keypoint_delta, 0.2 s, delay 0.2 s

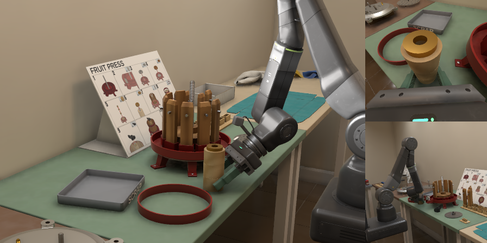R 95 517 1224, -75 62 -22, -28 0 96, 50. Base. Camera 542, 1 28 96, 100 -2 0

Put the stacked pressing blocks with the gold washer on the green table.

R500502499505499482494499520 B500500500
